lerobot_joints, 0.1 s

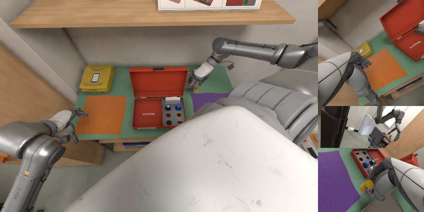R joints -27 80 7 108 116 -66 -87, 328 -538 120, 2 2 -100, 15 99 2, 23, tips 15 28 134, 26 67 135, 7 66 135, -12 47 60. L joints 22 33 -41 139 26 -91 31, 478 98 191, 0 0 -100, -81 59 0, 104, tips 9 10 133, 25 -112 135, 6 -113 135, -11 -113 131. Torso joints 889. Base. Head -40 60. Camera 104 -46 711, 39 -32 -86, -64 -77 0
{"right_j1.pos": -27.4, "right_j2.pos": 79.6, "right_j3.pos": 7.3, "right_j4.pos": 107.8, "right_j5.pos": 116.3, "right_j6.pos": -66.3, "right_j7.pos": -86.9, "right_grip.pos": 22, "right_thumb_x.pos": 14.8, "right_thumb_y.pos": 27.9, "right_thumb_z.pos": 134.1, "right_index_x.pos": 25.7, "right_index_y.pos": 67.0, "right_index_z.pos": 135.3, "right_middle_x.pos": 7.2, "right_middle_y.pos": 66.4, "right_middle_z.pos": 135.2, "right_ring_x.pos": -11.6, "right_ring_y.pos": 46.8, "right_ring_z.pos": 60.2, "left_j1.pos": 21.6, "left_j2.pos": 33.2, "left_j3.pos": -40.9, "left_j4.pos": 138.5, "left_j5.pos": 26.5, "left_j6.pos": -90.6, "left_j7.pos": 31.2, "left_grip.pos": 100, "left_thumb_x.pos": 8.8, "left_thumb_y.pos": 9.9, "left_thumb_z.pos": 133.1, "left_index_x.pos": 24.9, "left_index_y.pos": -112.5, "left_index_z.pos": 134.8, "left_middle_x.pos": 6.5, "left_middle_y.pos": -112.6, "left_middle_z.pos": 135.3, "left_ring_x.pos": -11.4, "left_ring_y.pos": -113.3, "left_ring_z.pos": 131.3, "t1.pos": 888.9, "forward.pos": 0.0, "left.pos": 0.0, "turn_left.pos": 0.0, "pan.pos": -39.8, "tilt.pos": 59.6}

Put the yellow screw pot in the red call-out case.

{"right_j1.pos": -30.7, "right_j2.pos": 80.7, "right_j3.pos": 6.6, "right_j4.pos": 116.1, "right_j5.pos": 114.8, "right_j6.pos": -64.7, "right_j7.pos": -87.6, "right_grip.pos": 7, "right_thumb_x.pos": 15.9, "right_thumb_y.pos": 42.9, "right_thumb_z.pos": 131.0, "right_index_x.pos": 24.3, "right_index_y.pos": 59.1, "right_index_z.pos": 132.7, "right_middle_x.pos": 6.8, "right_middle_y.pos": 60.8, "right_middle_z.pos": 132.9, "right_ring_x.pos": -11.1, "right_ring_y.pos": 46.1, "right_ring_z.pos": 60.6, "left_j1.pos": 21.6, "left_j2.pos": 33.2, "left_j3.pos": -40.9, "left_j4.pos": 138.4, "left_j5.pos": 26.5, "left_j6.pos": -90.6, "left_j7.pos": 31.2, "left_grip.pos": 100, "left_thumb_x.pos": 8.8, "left_thumb_y.pos": 9.9, "left_thumb_z.pos": 133.1, "left_index_x.pos": 24.9, "left_index_y.pos": -112.5, "left_index_z.pos": 134.8, "left_middle_x.pos": 6.5, "left_middle_y.pos": -112.6, "left_middle_z.pos": 135.3, "left_ring_x.pos": -11.4, "left_ring_y.pos": -113.3, "left_ring_z.pos": 131.3, "t1.pos": 888.7, "forward.pos": 0.0, "left.pos": 0.0, "turn_left.pos": 0.0, "pan.pos": -39.8, "tilt.pos": 59.6}
